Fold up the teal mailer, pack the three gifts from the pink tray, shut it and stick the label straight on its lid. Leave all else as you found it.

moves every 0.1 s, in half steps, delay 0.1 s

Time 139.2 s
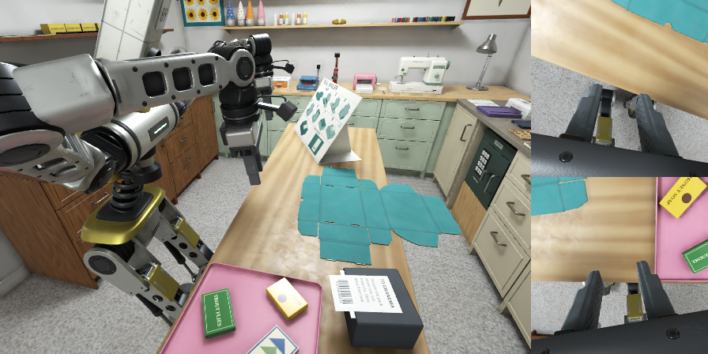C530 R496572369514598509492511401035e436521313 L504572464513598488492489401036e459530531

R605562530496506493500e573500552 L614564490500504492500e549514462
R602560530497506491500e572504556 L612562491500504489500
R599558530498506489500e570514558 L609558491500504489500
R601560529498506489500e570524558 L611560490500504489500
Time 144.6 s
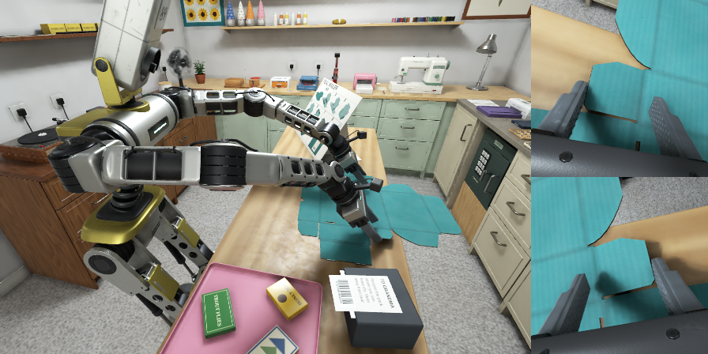C530 R575625387565575491479506402065e482559357 L588625451564575483481494402065e491565491

R503472533511498498500 L493472466489502502500
R504478534513498499480 L493478466487502504483
R505484520 L496486479
R502490514501498499490 L496490484497502500490
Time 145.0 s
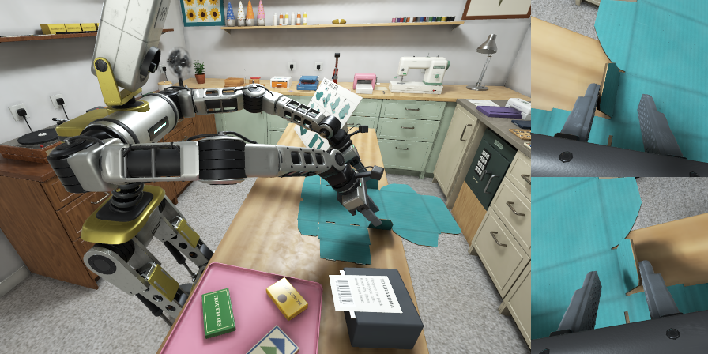C530 R576619393566575496480513403038e482556357 L587619445563575478481487403038e491562492

R502504511492498500500 L496498487
R502518511483500502500 L498506486499500501500
R501528510481500504500 L495512474496500501500
R501528507484500504500 L493514463493500501500
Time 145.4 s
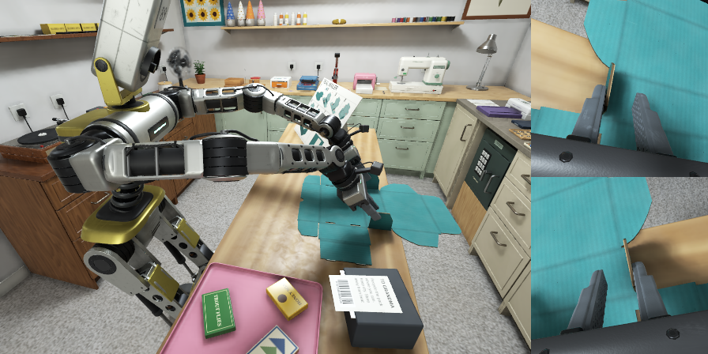C530 R576619396566575492480507402028e482557362 L586618442562575476480486403029e491561491

R500518503 L491522461491500503500
L494530464491500503500
L497536476e501514480
R500498500503500500500 L498534486
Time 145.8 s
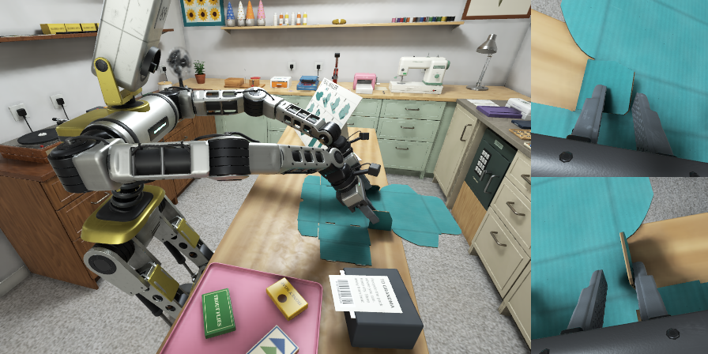C530 R577623396564575487480500402028e483560367 L584623435561574472480480404028e491564487

R501484499514500498500 L499522496
R501470501527500494500 L499508499
R505478517526500495500 L499508499
R507502534517500498500
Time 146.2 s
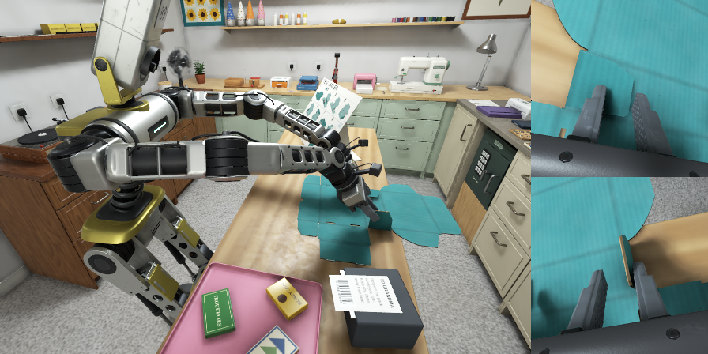C530 R576620396566575495480510403028e482558362 L584626433562574472480480404028e491566485

R507522540510500499500 L499508499499500501500
R507530534507500499500
R506536524
R504536516
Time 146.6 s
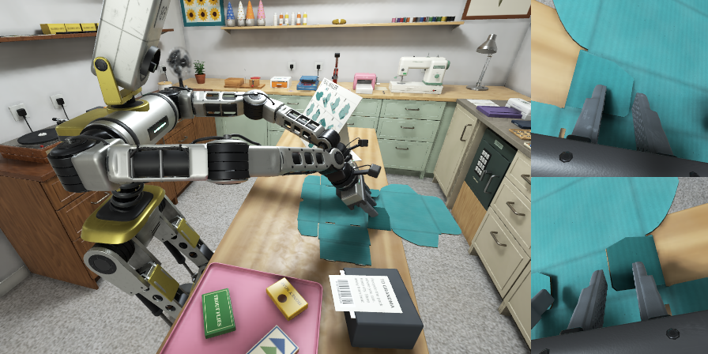C530 R578622404567574502480520404028e483562365 L584626433562573472481479404029e491566485

R501524507
R501506499501500499500 L499504501
R499486490 L500486508
R498466480499500501500 L504468519501500501500
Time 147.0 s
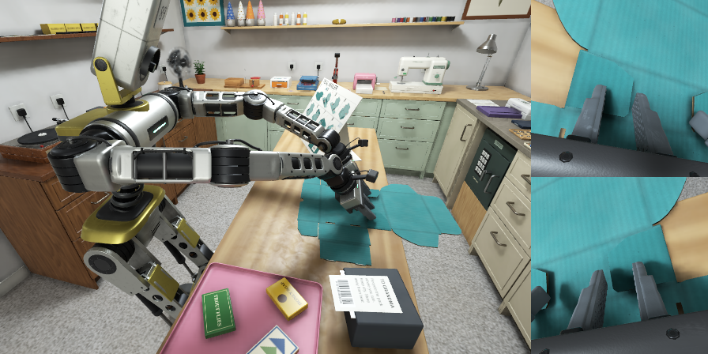C530 R578626405568574502480521404028e483565368 L584626433562573472481479404028e491566485

R496458466489500502500 L507456534511500498500
R492466456480500505500 L507466546521500496500
R492480456473500506500 L510480546526500495500
R490486460474500505536 L506486541526500495536
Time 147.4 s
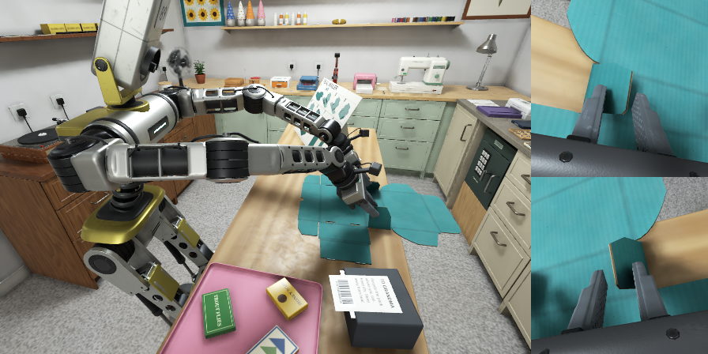C530 R577619399566575497480513403028e482559363 L585619439563575478480487403028e491561488

R474470478486500505500 L485468531517500501500
R454448494496500507500 L460448521507500504500
R429458503502500514500 L433460522502500514500
R412486503508500523500 L417486531502500526500
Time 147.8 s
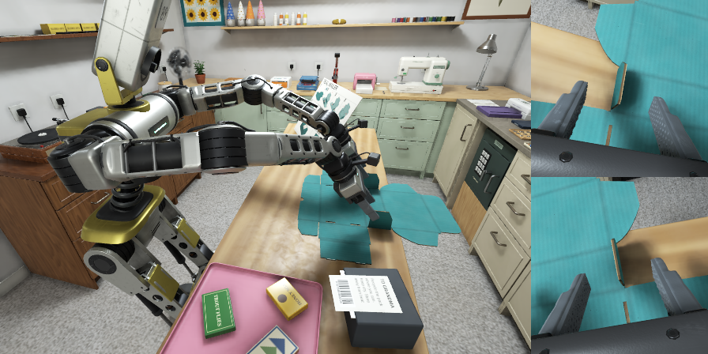C530 R571612394563577488480500402064e481551359 L582612446563577487480500402064e490553493

R405502501510500529500e480464453 L411502534502500531500
R401504499510500531500 L408504534502502531500e473474553
R400504501510498531500 L405504536502502531500e473478550
R400504501510498531500 L405502536500502533500e471480549
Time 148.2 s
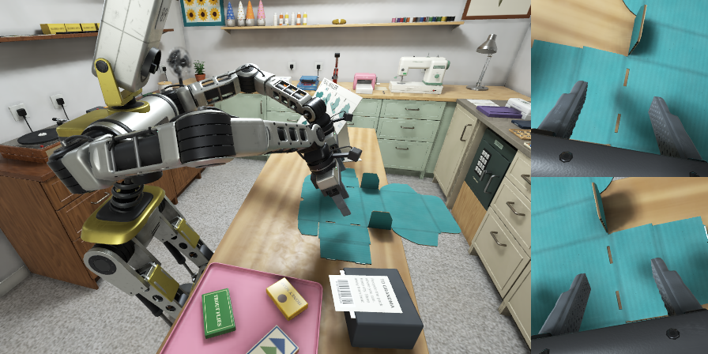C530 R551611394548588493480503402064e477542348 L563611453547588488480498402064e484546505

R400502501510500531500 L405504536500500533500e472486546
R405502501509500530500 L411502534502500531500e475492540
R439502502506500519500 L444502519502502520500
L481502506500502508500
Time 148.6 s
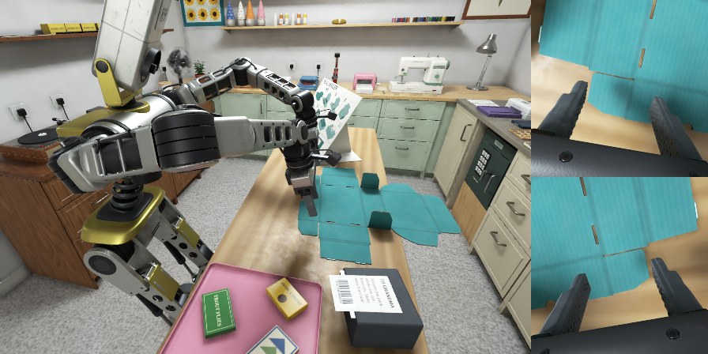C530 R530611395528596500480506402064e473539339 L544611462526596489480495402064e478542516

L499502501500500503500
hold
hold
R501532499502498514500 L503532500502500514500
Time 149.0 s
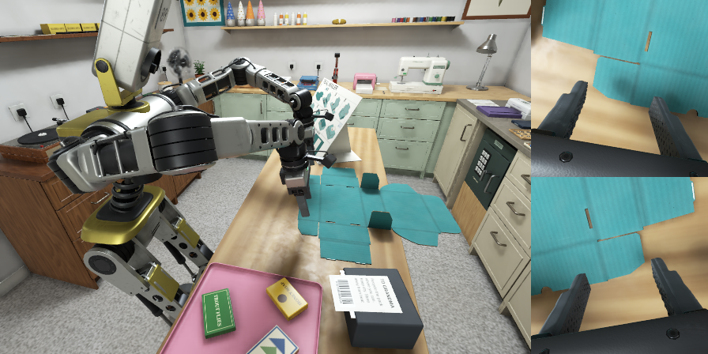C530 R528611395525597501480506402064e472539338 L541611463523597490480494402064e478542517

R504564499505498526500 L504564502505502526500
R507578499506498530500 L507578502506502530500
R504568499506498527500 L506568503506500527500
R501552499502498517500 L501554501504500519500
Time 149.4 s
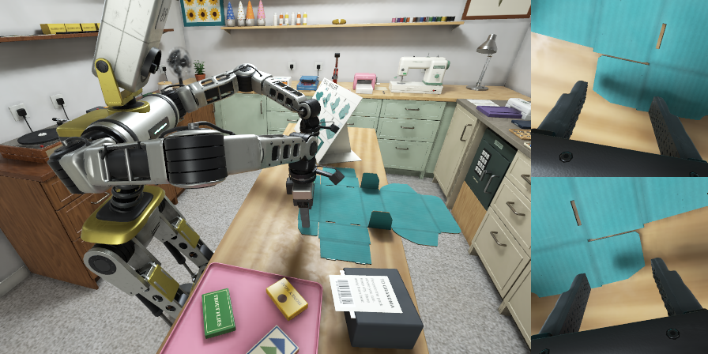C530 R528622395510599504480506402064e476548341 L542622463508599492480494402064e483549510

R501538501500498508500 L500538500
R500520503500500503500 L500520500500500503500
R500508503 L500506497500500500500
R502504511 L499506490
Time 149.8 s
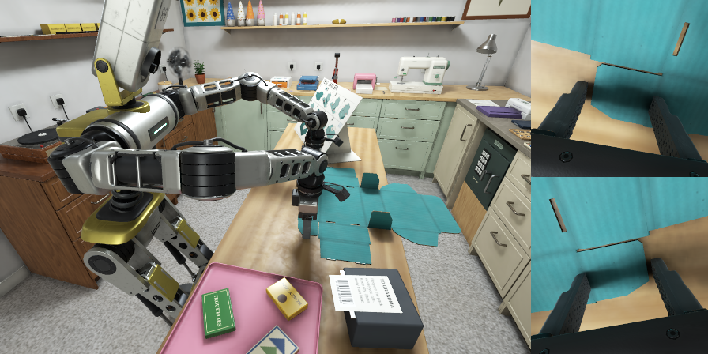C530 R529630395501600506481506402064e478555344 L542630463499600494481494402064e486554505

R504504519 L496504481
R502502517
R503498509 L498500489
R503488509507500499500 L498488489493502501500
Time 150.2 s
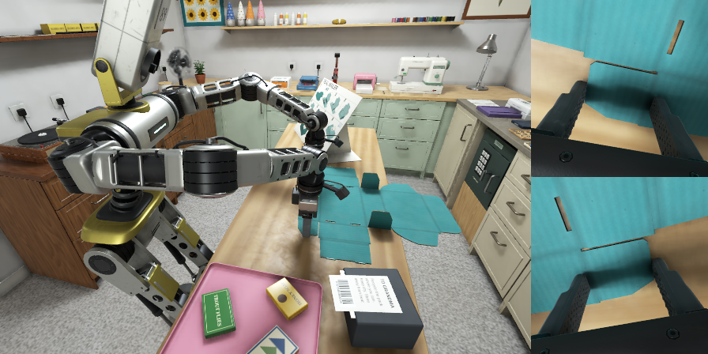C530 R529630396501600504480505402065e479555346 L542630462499600496481496402066e487554505

R502474511509500497500 L498474486490500501500
R501458518511500498500 L496458479489500502500
R502454520511500498500 L495456477489502502500
R500482503507498499500 L499484496494502500500
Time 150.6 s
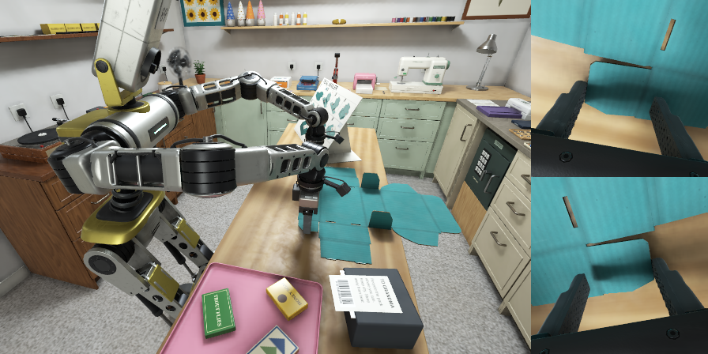C530 R529626397501600508480508402065e478553344 L542626461498600492481492402066e486553506

R495516483500498500500 L502518517501500499500e498500504
R495536480494500500500 L505538520506500500500
R500538492493502501500e505510512 L503536506504500499500
R503526509496500501500e506506519 L497526491504500499500
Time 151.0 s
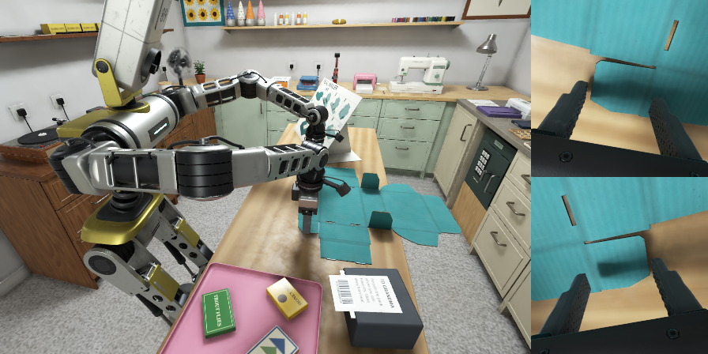C530 R529627395502600508481508402064e477554342 L542627463498600493480492402064e486553506

R504506519 L495508483
R504486519 L496486481500500500500
R504470519504500499500 L496470479494500500500
R503462527509500497500 L495464472490502501500
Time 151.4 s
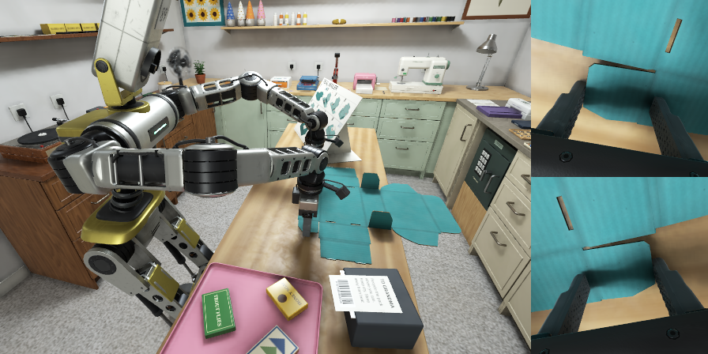C530 R529629396500600505480505402065e479554346 L542629461499600496481495402066e487553504

R505464531511500498489 L494466467489502502488
R504470534511498498500 L494470464489500502500
R505476528510498499483 L495476472489500502481
R505480520507500499500 L496482481
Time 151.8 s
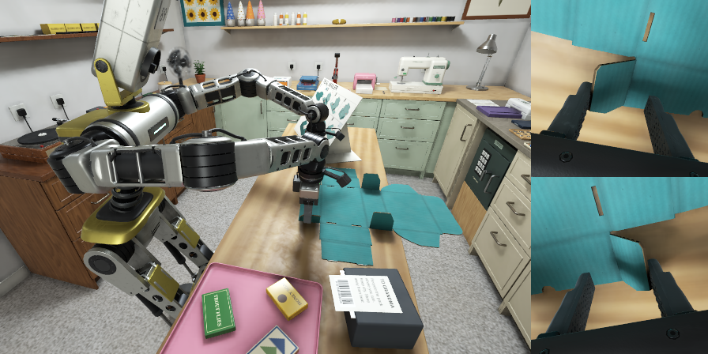C530 R530622401502599511481511402054e478552346 L541622456498599490481490402054e486551504

R502490514501500499490 L498490486497500500490
R502506511492500500500 L498498486
R502518511483500502500 L496506484
R501526510481500504500 L495512474496500501500
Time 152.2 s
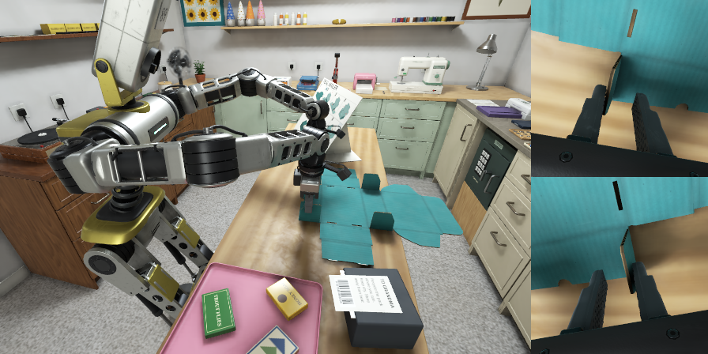C530 R531620405502599511481511402028e479551349 L540619453498599487481487403028e486550504

R501528504484500504500 L494516464491500503500
R500518500 L493522460490500501500
L493528466490500501500
R500502500 L494534476
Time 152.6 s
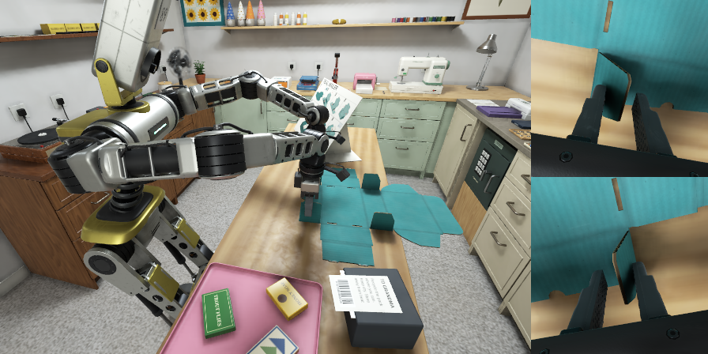C530 R531624406500600500481500402028e481553357 L539623446497598482481482404028e487552501

R500498500503500500500 L498536486
R501484501516500496500 L499530493
R503470503528502495500
R505480517524502497500
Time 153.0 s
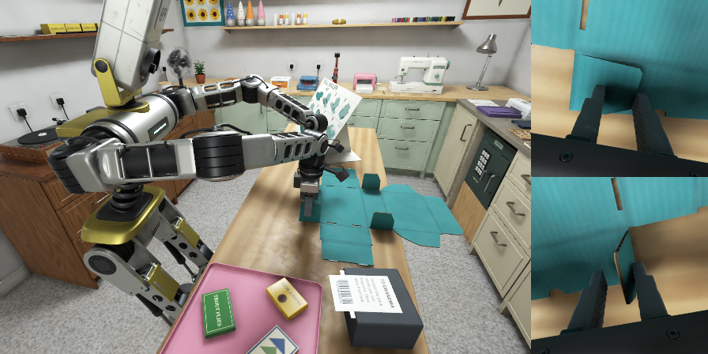C530 R531623406501600505481505402028e481553354 L538628442496598480481480404028e488556500

R507500534514500498500 L500508503
R507520543510500499500
R506530536509500497500
R506536524
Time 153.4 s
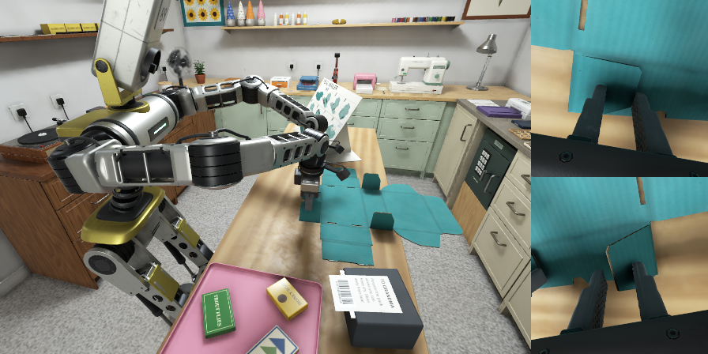C530 R532622412503598518481518404028e480555352 L538628442496598480481479404028e488556500

R505534514503500500500e505512517
R501522507e503506509
R500506500 L500504503
R499488493 L502486511
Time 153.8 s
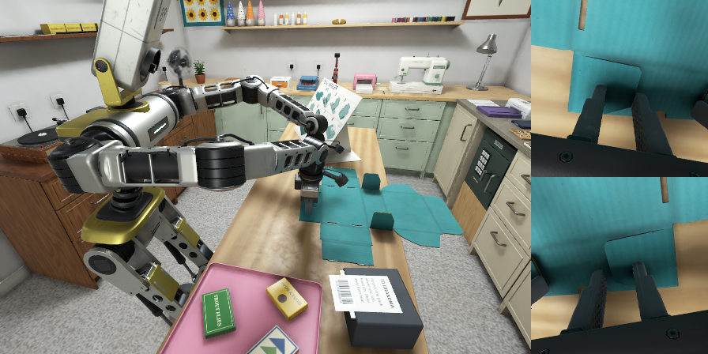C530 R533628415504598520481521404028e481557354 L538628442497598480481479404028e488556500

R496468481499500501500 L505468523501500501500
R494458464489500502500 L506458536511500498500e493466507
R492464456479500504500 L508464544523500495500e494462497
R492480453473500503500 L508480547527500497500e496472493
